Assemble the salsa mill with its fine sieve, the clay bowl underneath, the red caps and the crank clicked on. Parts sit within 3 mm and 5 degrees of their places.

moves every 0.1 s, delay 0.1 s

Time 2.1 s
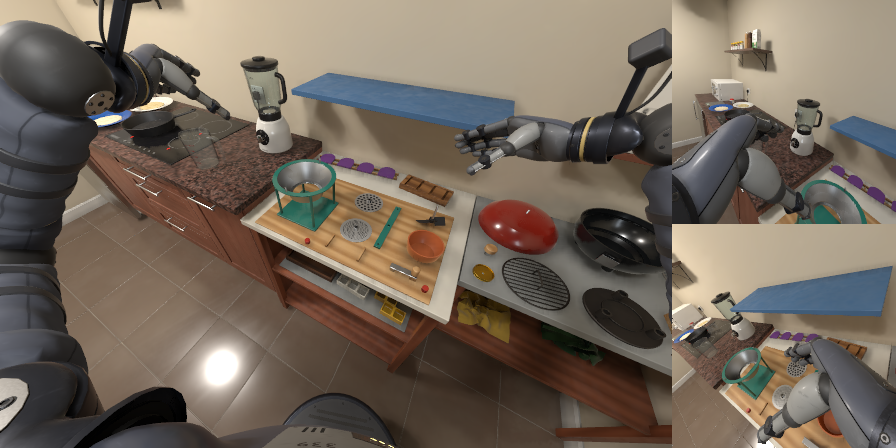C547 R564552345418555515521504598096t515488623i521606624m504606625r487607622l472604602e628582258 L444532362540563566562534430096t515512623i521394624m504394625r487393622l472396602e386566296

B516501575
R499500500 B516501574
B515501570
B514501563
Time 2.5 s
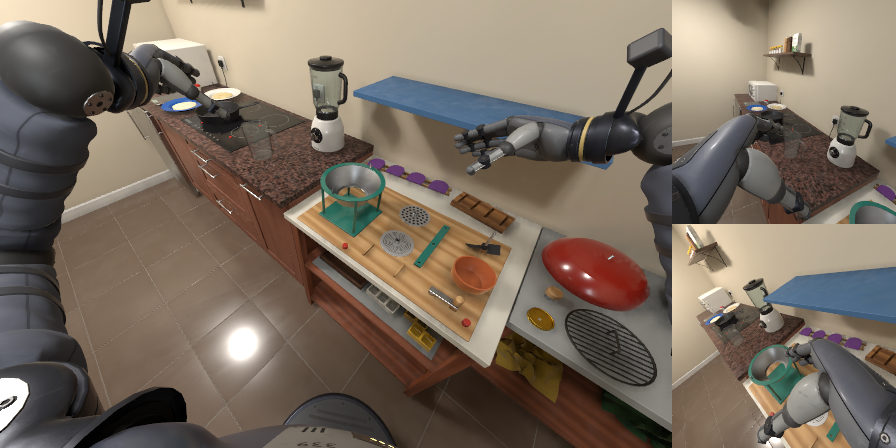C547 R563552345418555515521504598096t515488623i521606624m504606625r487607622l472604602e628582258 L444532362540563566562534430096t515512623i521394624m504394625r487393622l472396602e386566296

R501499499 B512501554
L501499499 B509500542
B506500529
R502500498 L502499499 B503500515
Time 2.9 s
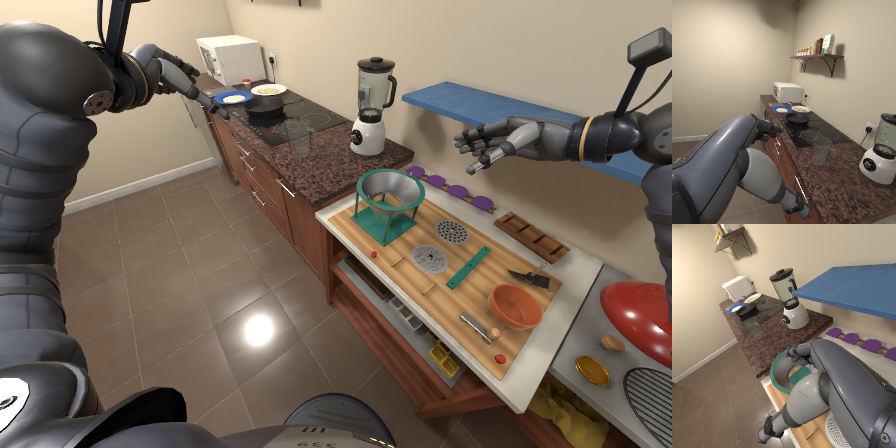C547 R564552345418555515521504598096t515488623i521606624m504606625r487607622l472604602e627581261 L444532362540563566562534430096t515512623i521394624m504394625r487393622l472396602e385566295

R503500498 L503499499 B503500499
R502500498 B508500480
B516500461
R503501502 L503501504 B522499446
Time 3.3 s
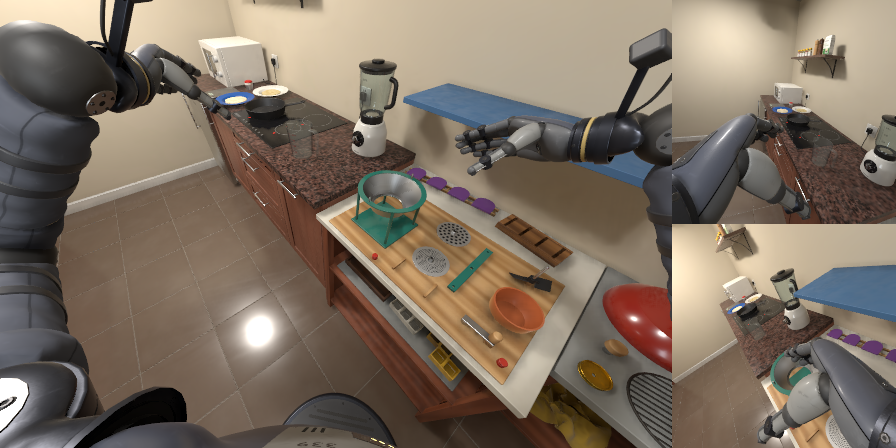C547 R564552345418555515521503598096t515488623i521606624m504606625r487607622l472604602e627582264 L445532363540563566562534430096t515512623i521394624m504394625r487393622l472396602e384567293

R504502504 B526499437
L503501503 B527499436
B524499442
L500498497 B519499452
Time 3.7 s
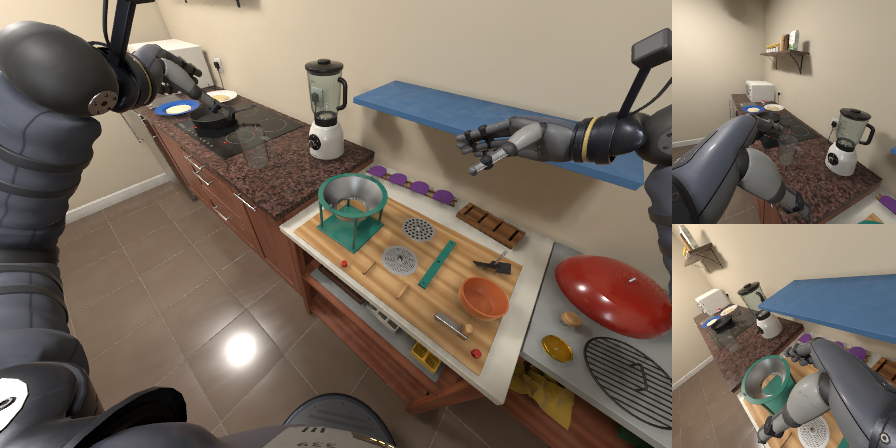C547 R564552344418555515521504598096t515488623i521606624m504606625r487607622l472604602e626581263 L445533363540564566562534429096t515512623i521394624m504394625r487393622l472396602e383567290

B512500470
L497499497
R496499499 L495499497
hold
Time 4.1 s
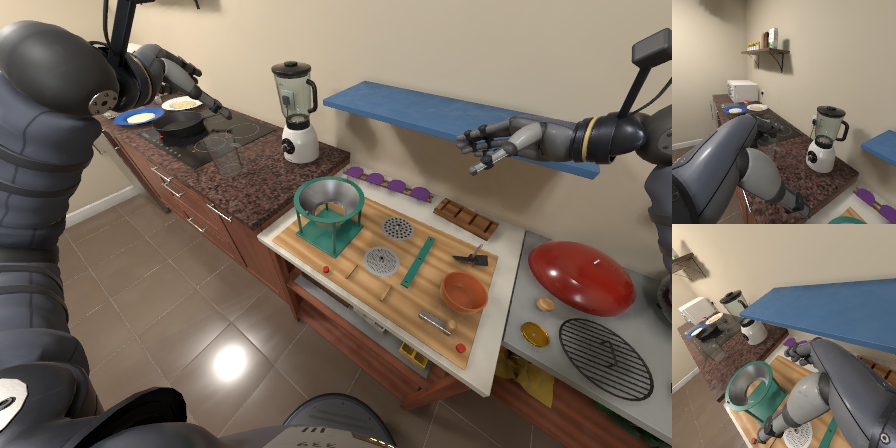C547 R564552345418555515521504598096t515488623i521606624m504606625r487607622l472604602e626581261 L445532363540564566562534430096t515512623i521394624m504394625r487393622l472396602e384566295

hold
L502501501
hold
hold
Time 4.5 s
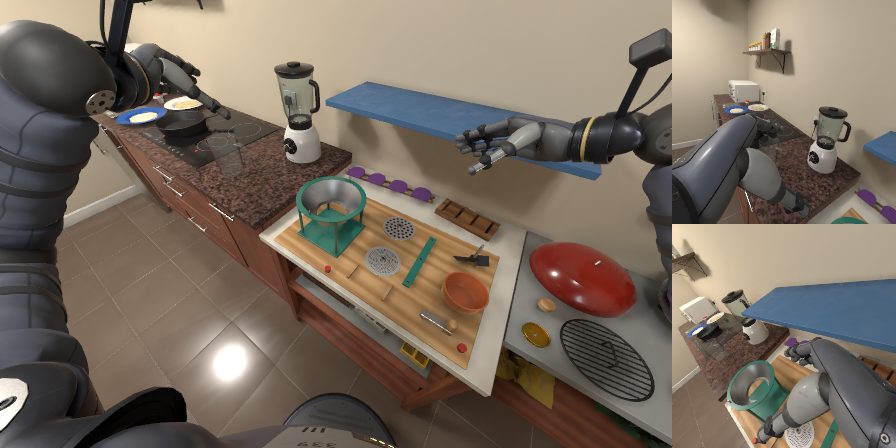C547 R564552345418555515521504598096t515488623i521606624m504606625r487607622l472604602e627582262 L444532363540563566562534430096t515512623i521394624m504394625r487393622l472396602e385567295

R499499499
hold
hold
hold
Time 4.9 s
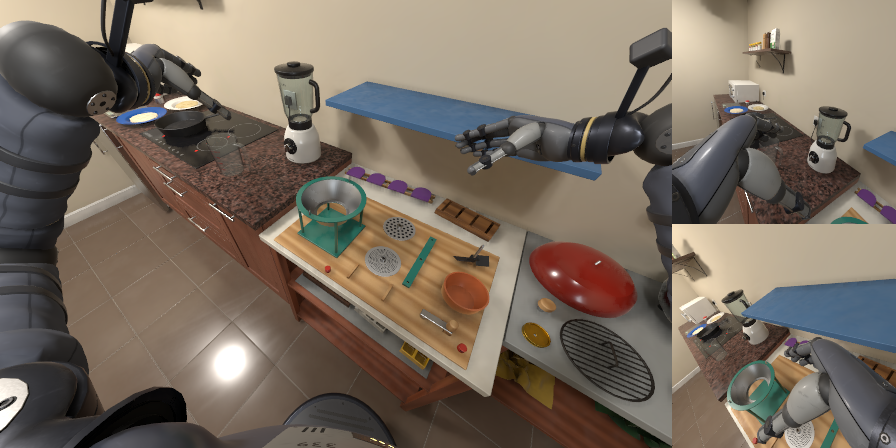C547 R564552345418555515521504598096t515488623i521606624m504606625r487607622l472604602e627581262 L445532363540563566562534430096t515512623i521394624m504394625r487393622l472396602e385567295

Rr500497501
Ri501500500m501500500r500476499l501488505
Ri502500500m502500500r501442481l504457504
Ri502500500r502441455l507438480
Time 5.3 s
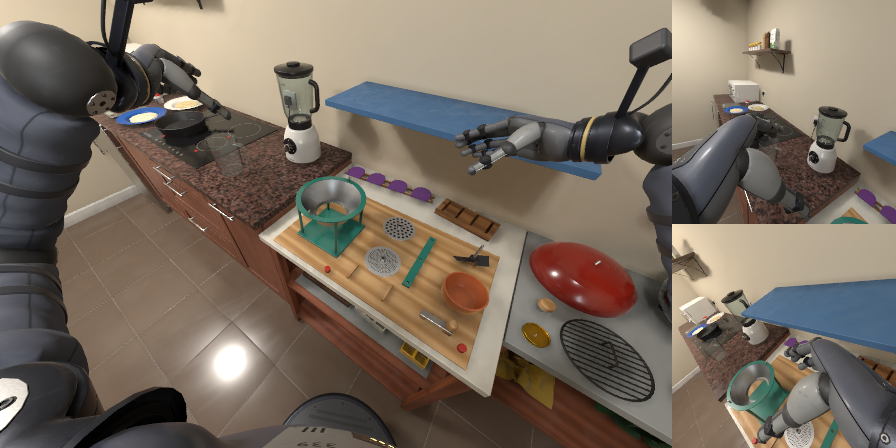C547 R564552345418555515521504598096t515488623i522605624m505606625r487588622l473595606e627581262 L445532363540563566562534430096t515512623i521394624m504394625r487393622l472396602e385567295

Rr502465451l505452456
Rr501491469l502480458
Rl501499479
Rl501501495
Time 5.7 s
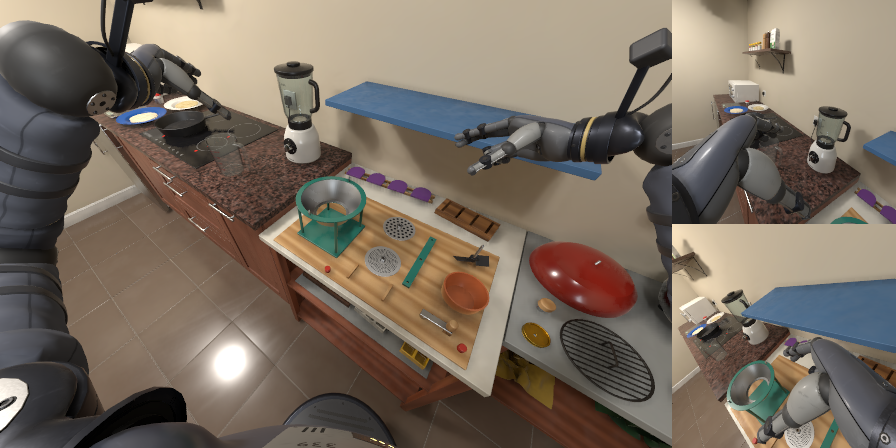C547 R564552345418555515521504598096t515488623i523606624m506606625r489540571l478538565e627581262 L445532363540563566562534430096t515512623i521394624m504394625r487393622l472396602e385567295

Rr501500498l501500498
R498499500500500502500r501500498
R494498500499499505500r500500498l500500498
R488496500498499509500r500500498e499501501
R482493500496499513500e500499501
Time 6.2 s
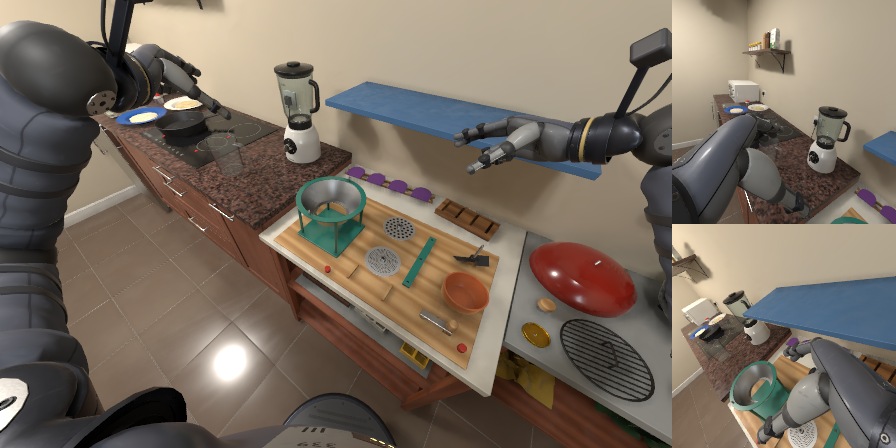C547 R563551345416552515520505598096t515488623i523606624m506606625r490540568l479538561e626582263 L445532363540563566562534430096t515512623i521394624m504394625r487393622l472396602e385567295

R477491499495498517500l500501499e498500503
R473488498493497522500r500501499e497503503
R470486497490497526500e496504504
R469483497487496530500e495504505
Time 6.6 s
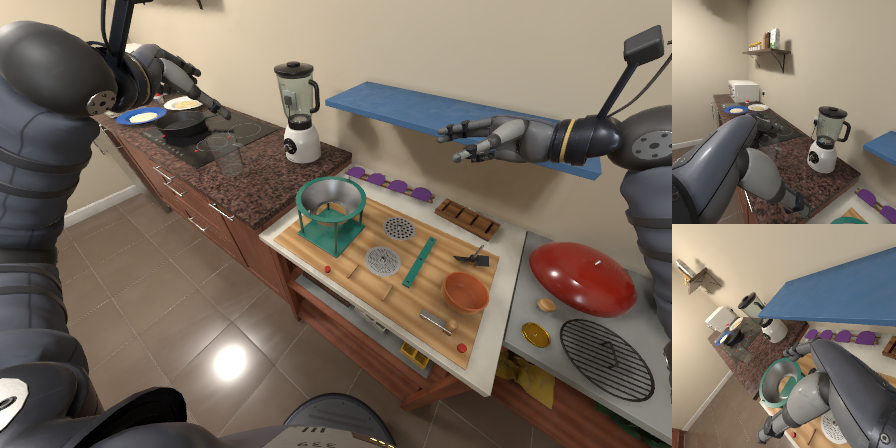C547 R553547344405531509515517598096t515488623i523606624m506606625r490540566l479539560e626582264 L445532363540563566562534430096t515512623i521394624m504394625r487393622l472396602e385567295

R469481497484495534500e495504505
R471479498480494537500e494505506
R474478498476494539500e494504506
R478478501472493542500e493505506
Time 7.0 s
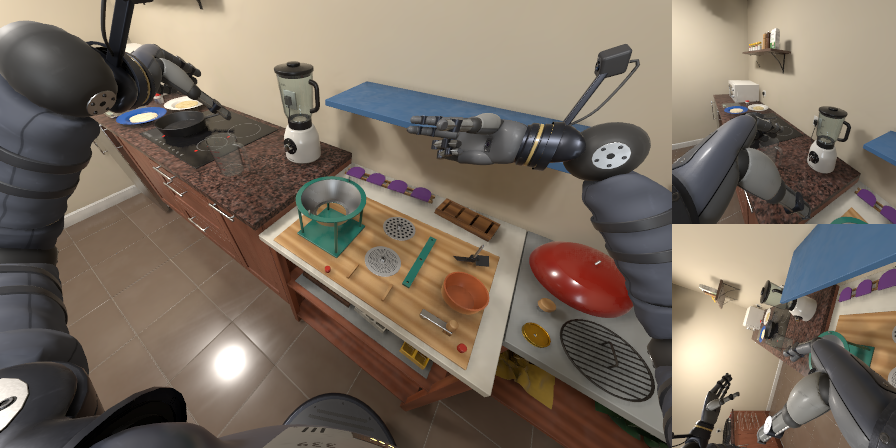C547 R540537343401484500493542591096t515488623i523606624m506606625r490540566l479539560e623584266 L445532363540563566562534430096t515512623i521394624m504394625r487393622l472396602e385567295

R483480504467492544500e492506507
R488484509463491545500e491507507
R492490514460490547500e491507507
R496499520457489548500e491506507
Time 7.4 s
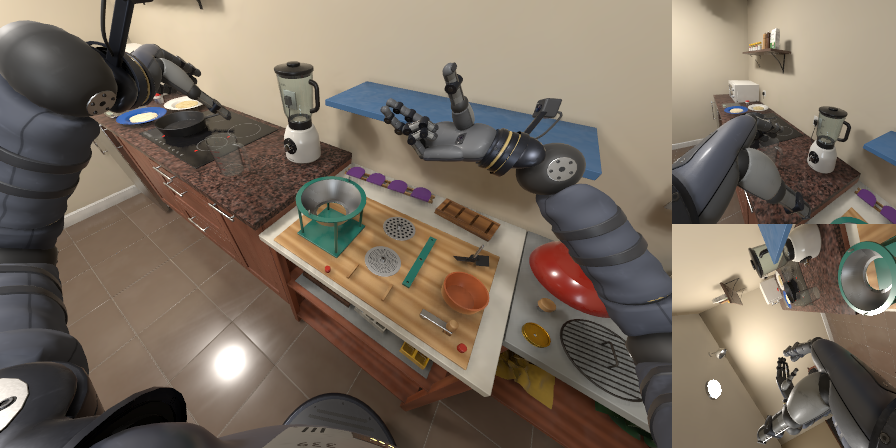C547 R533526345430430512450561561096t515488623i523606624m506606625r490540566l479539560e620586269 L445532363540563566562534430096t515512623i521394624m504394625r487393622l472396602e385567295

R498509524454489548500e491507507
R499519528452489548500
R498531528451490548500
R497544528450492547500
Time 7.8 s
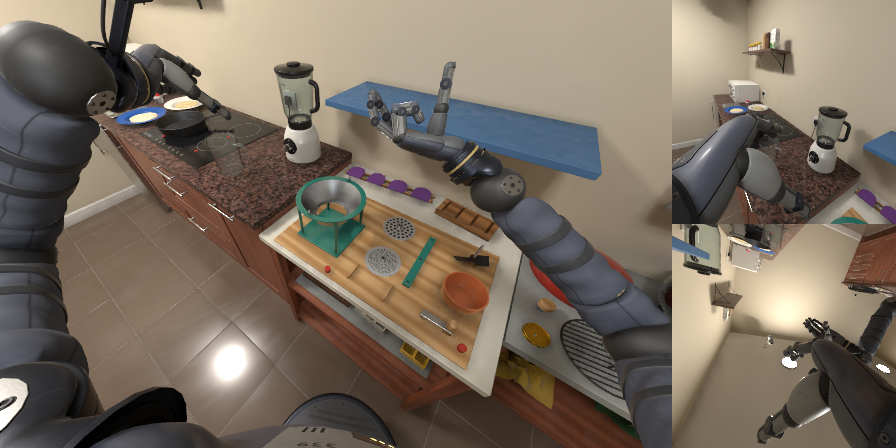C547 R533529357482422559407533515096t515488623i523606624m506606625r490540566l479539560e616589272 L445532363540563566562534430096t515512623i521394624m504394625r487393622l472396602e385567295

R496554524450494547500e491506506
R497562520450497547500e492504505
R500565516451501546500e494502505
R506567512452506544500e496501503
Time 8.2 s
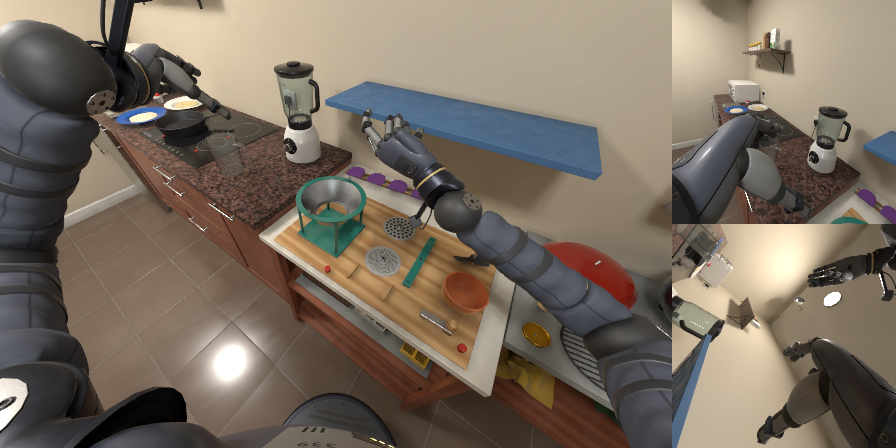C547 R533553369511482598405468505096t515488623i523606624m506606625r490540566l479539560e612592275 L445532363540563566562534430096t515512623i521394624m504394625r487393622l472396602e385567295

R512566507454511542500e498500502
R517562501457514540500e501498501
R519557495460517536500e502497500
R519550491463519532500e503496500
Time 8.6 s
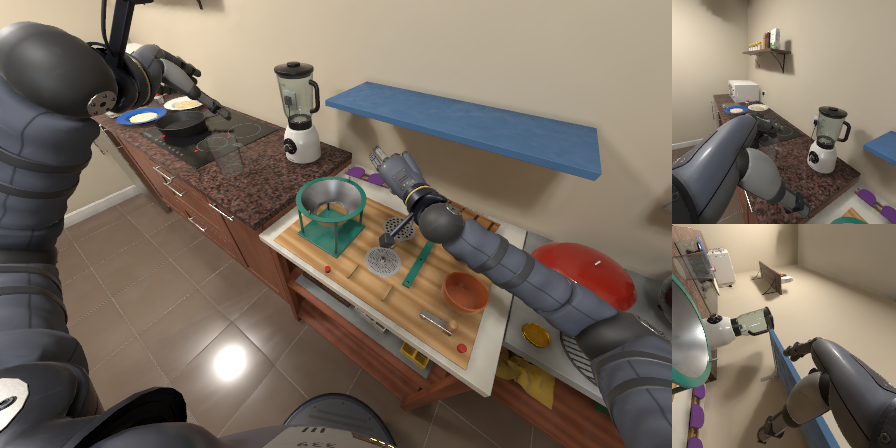C547 R538584372512555583443436551096t515488623i523606624m506606625r490540566l479539560e611592275 L445532363540563566562534430096t515512623i521394624m504394625r487393622l472396602e385567295

R516545487466519528500e502497500
R513540483470519523500e502497500
R511534481473519519500e502497500
R509529480476517516500e502497500
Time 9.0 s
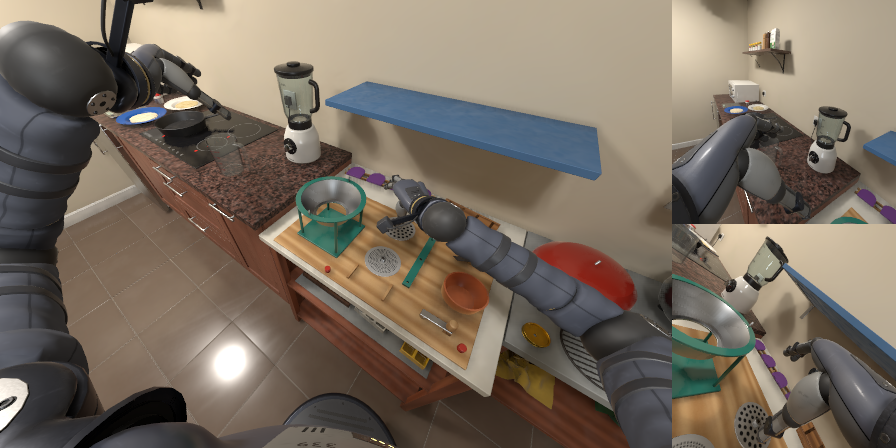C547 R544606365498590544487456589096t515488623i523606624m506606625r490540566l479539560e612591275 L445532363540563566562534430096t515512623i521394624m504394625r487393622l472396602e385567295

R507524481479515514500e502498500
R506519483482514511500e501498501
R505514486485511508500e500499501
R503510488489508505500e500499501
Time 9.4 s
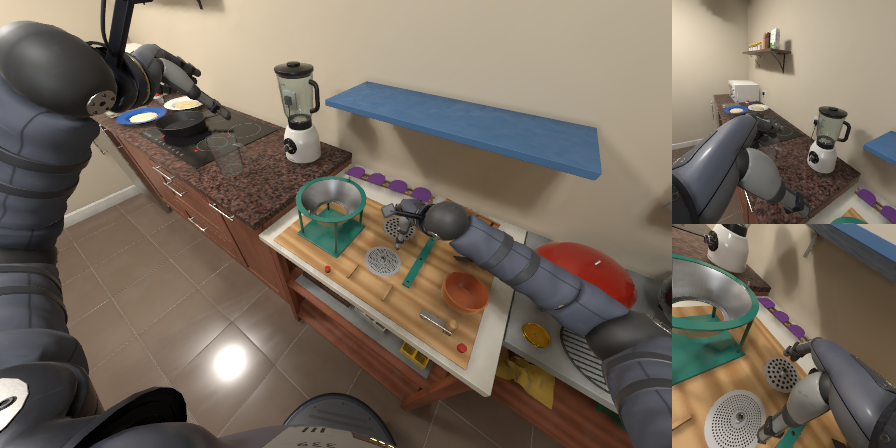C547 R547617356484598516516487598096t515488623i523606624m506606625r490540566l479539560e613590275 L444532363540563566562534430096t515512623i521394624m504394625r487393622l472396602e385567295

R502507491493506503500e500499501
R501503495496503501500
hold
R500500500
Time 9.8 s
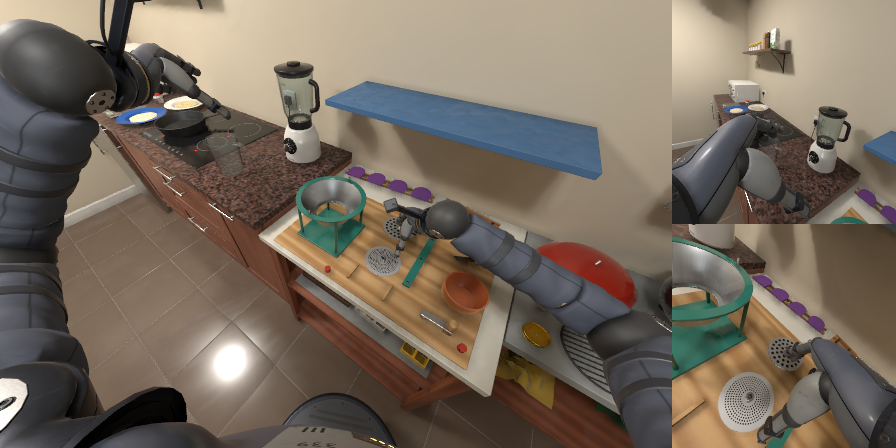C547 R548620351480598506526500597096t515488623i523606624m506606625r490540566l479539560e613590275 L445532363540563566562534430096t515512623i521394624m504394625r487393622l472396602e385566295

R500500500500500500500
hold
R500500500t500505501i500492501m500495500
R499502500t500512501i500485501m500488500
R499505500t500512501i500486500m500488500
R498506500t500513500i501489500m500488500
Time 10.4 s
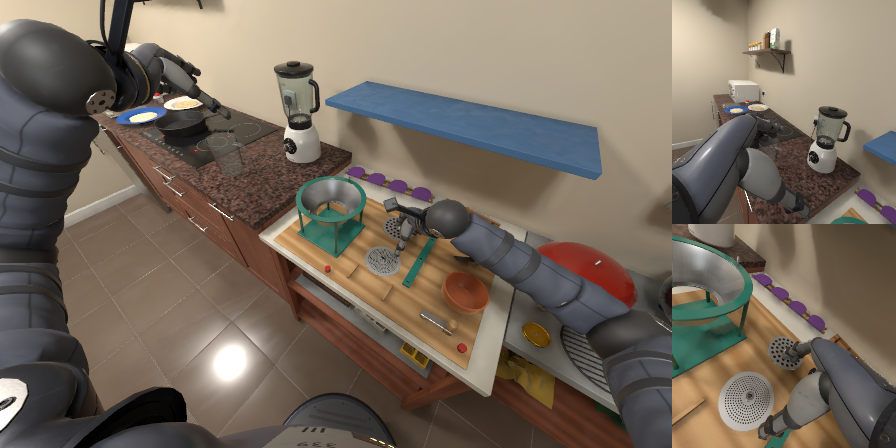C547 R548621352480598505526500597090t515494624i523596626m506600625r490540566l479539560e613590275 L445532363540563566562534430096t515512623i521394624m504394625r487393622l472396602e385566295

R498506501t500512500i501488500m500488500
R498506501t500513500i500487500m500488500
R499506500t500512500i500488500m500488500
R499507500t500511500i500495500m500488500
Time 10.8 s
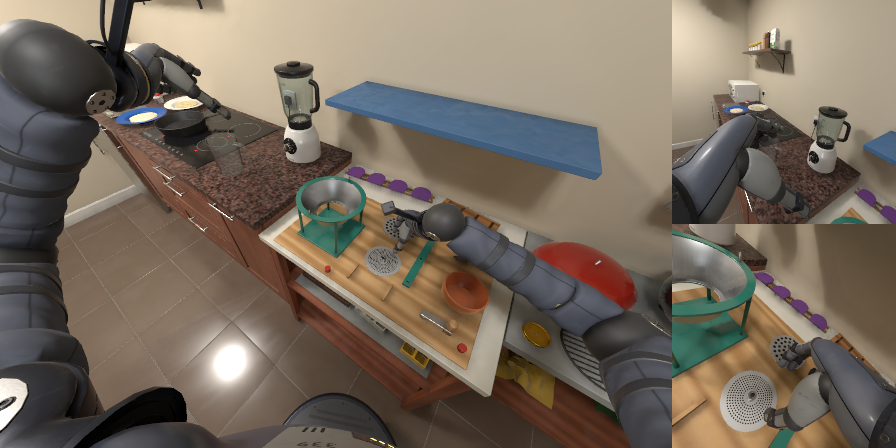C547 R547623352480598505525500597057t515510624i524580625m506584625r490540566l479539560e612591275 L445532363540563566562534430096t515512623i521394624m504394625r487393622l472396602e385566295

R499508500t500503500i500496500m501495500
R498509500t500502500i500498500m501496500
R498509501t500499500i500499500m500499500
R497510501t501512498i499494499m500493498r500500499l500500499
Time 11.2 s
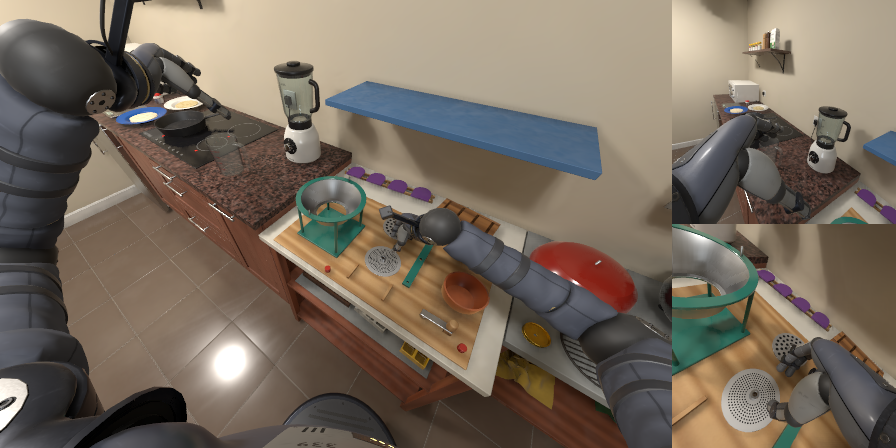C547 R546626352480598505525500597041t515518624i524573625m507574625r490540566l479539560e612593274 L445532363540563566562534430096t515512623i521394624m504394625r487393622l472396602e385566295

R497510501t500503500i499500500m500499500r499500500l501500500
R497510500t500510498i500496499m500495499r500500499l500500499
R498510501t499496501i501503501m500502501r500500501l500500501
R498509501
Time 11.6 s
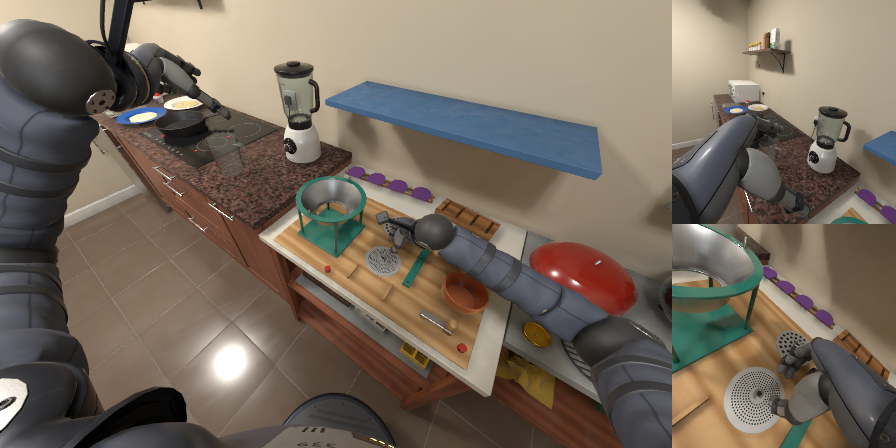C547 R545631352480598505525500597031t515525624i523570625m506570625r490540566l479539559e610595274 L445532363540563566562534430096t515512623i521394624m504394625r487393622l472396602e385566295

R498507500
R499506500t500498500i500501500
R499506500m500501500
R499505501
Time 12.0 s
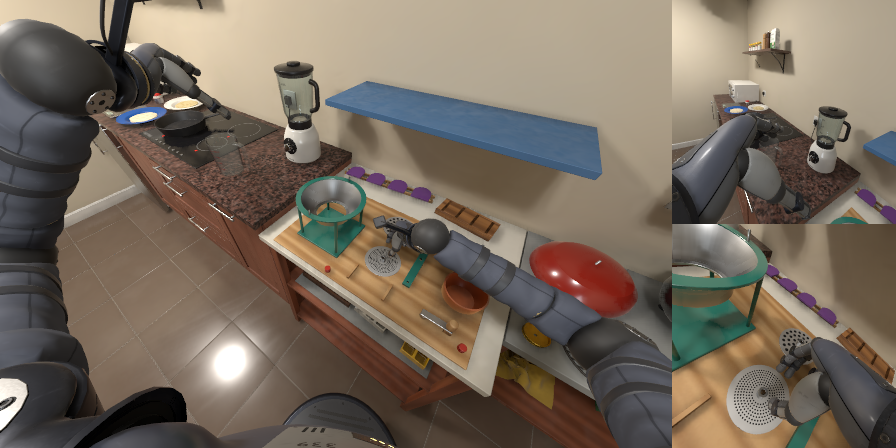C547 R544634353480598505525500597036t515521625i524572626m507572625r490540566l478539560e609596274 L445532363540563566562534430096t515512623i521394624m504394625r487393622l472396602e385566295

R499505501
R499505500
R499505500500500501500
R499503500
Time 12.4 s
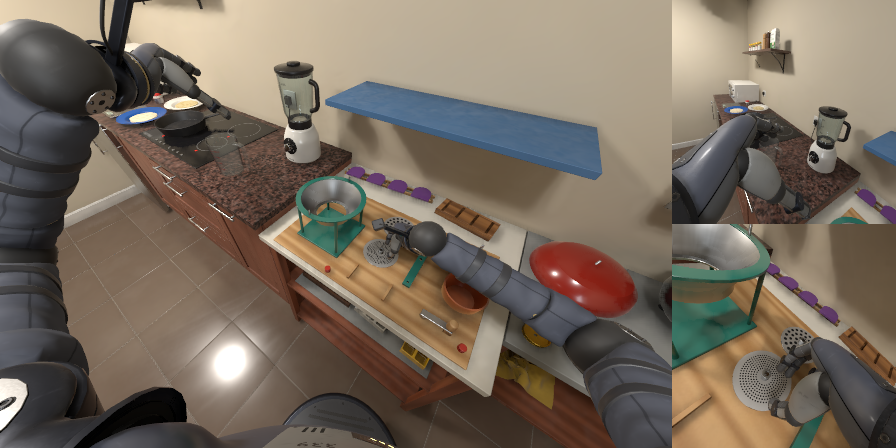C547 R544637353480598505525500597037t515521624i524573626m507573625r490540566l478539560e609597273 L445532363540563566562534430096t515512623i521394624m504394625r487393622l472396602e385566295

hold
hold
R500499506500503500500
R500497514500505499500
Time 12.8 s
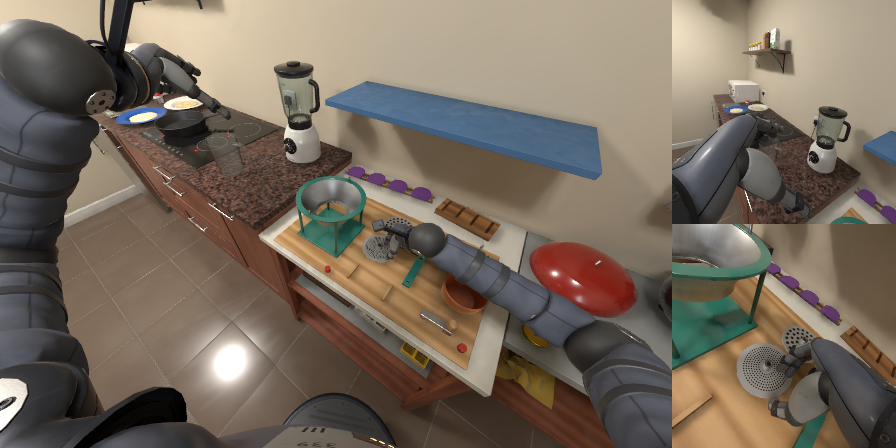C547 R543637353479598505525500597037t515521624i524573626m507573625r490540566l478539560e609598273 L445532363540563566562534430096t515512623i521394624m504394625r487393622l472396602e385566295

R499497521500507499500e487496515
R499498524500508500500
R499501521500507500500
R499502516500505500500
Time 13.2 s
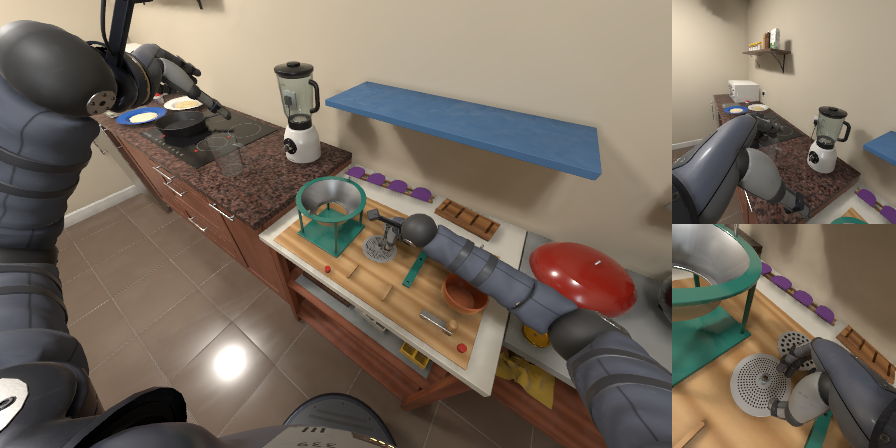C547 R543637361480598507535500594037t515521624i524573626m507573625r490540566l478539560e604597279 L445532363540563566562534430096t515512623i521394624m504394625r487393622l472396602e385567295

R500502508500503500500
hold
R500500500
hold
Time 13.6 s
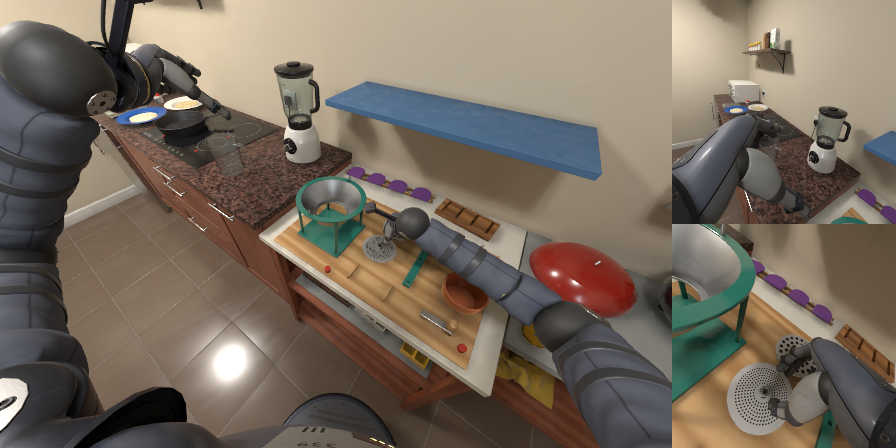C547 R543638365481598508539501592037t515521624i524573626m507573625r490540566l478539560e600597281 L445532363540563566562534430096t515512623i521394624m504394625r487393622l472396602e385567295

R499501500
R498508500
R496515501
R496518501
R496518501501499499500
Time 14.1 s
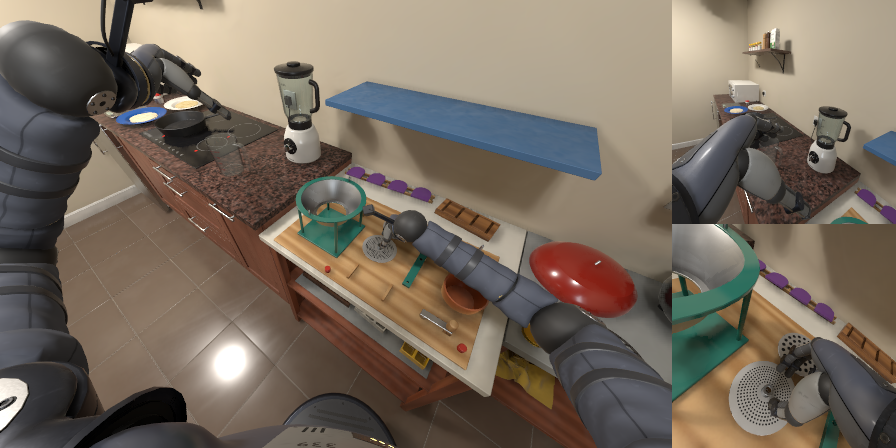C547 R542641365481598508539500592037t515521624i524573626m507573625r490540566l478539560e599599281 L445532363540563566562534430096t515512623i521394624m504394625r487393622l472396602e385567295

R497516501
R497513501500500500500
R499507501
R500503500
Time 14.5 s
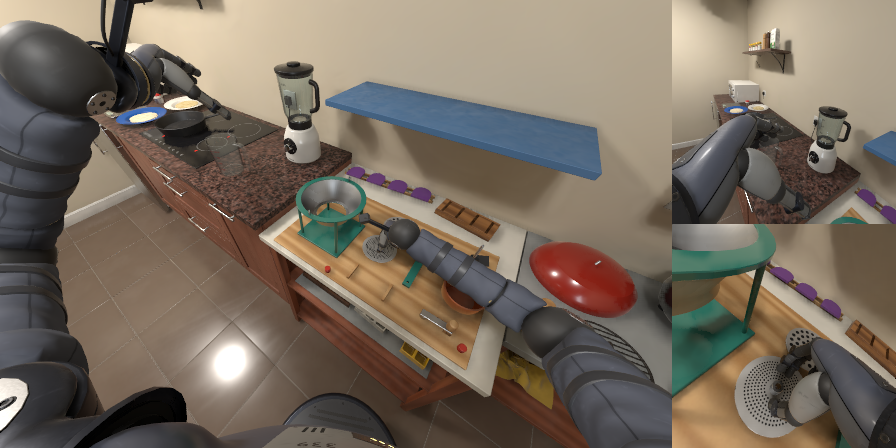C547 R541648366481598508538500592037t515521624i524573626m507573625r490540566l478539560e596601280 L445532363540563566562534430096t515512623i521394624m504394625r487393622l472396602e385567295

hold
hold
Rt500505500i500494500m500495500
hold
Rt500505500i500494500m500495500
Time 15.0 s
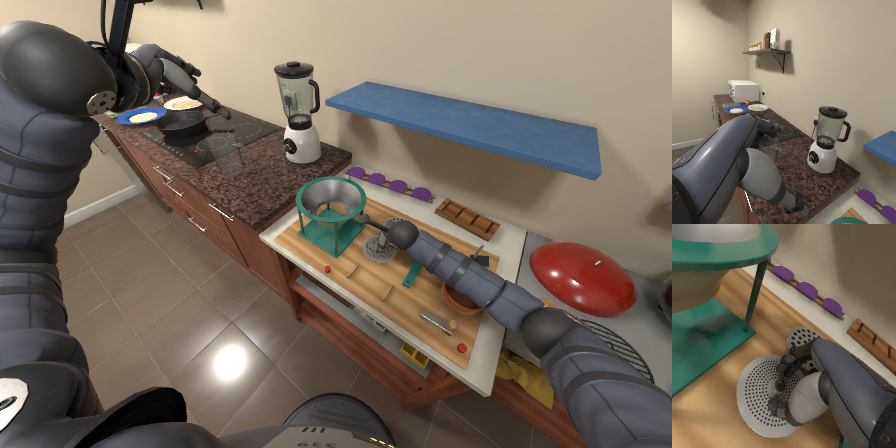C547 R541648366481598508539500592035t515522624i524571626m507572625r490540566l478539560e596601280 L445532363540563566562534430096t515512623i521394624m504394625r487393622l472396602e385567295

Rt500504500i500494500m500495500
Rt500504500i500494500m500495500
Rt500504500i500493500m500495500
Rt500499500i500493500m499494500
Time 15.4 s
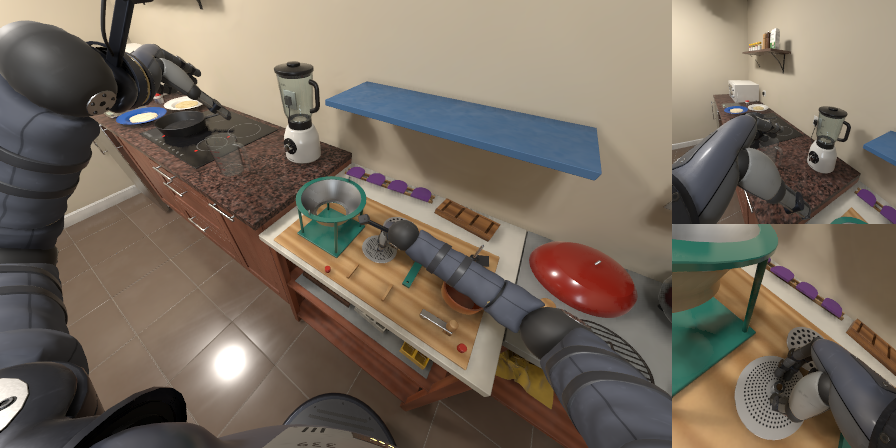C547 R541648366482598508539500592022t515527624i524563626m507567625r490540566l478539560e596601280 L445532363540563566562534430096t515512623i521394624m504394625r487393622l472396602e385567295

Ri500493500m499494500
Ri500493499m499493499
Ri500494499m500493499
Rm500493499
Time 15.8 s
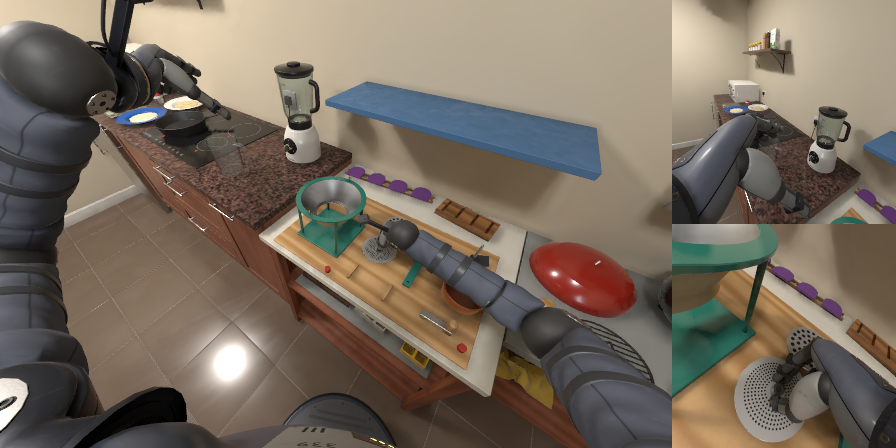C547 R541648366482598508539499592018t514525625i524554626m506563626r490540566l478539560e596601280 L445532363540563566562534430096t515512623i521394624m504394625r487393622l472396602e385567295

Rm500494499
Rm500493499
Rm500493499
Rm499493499
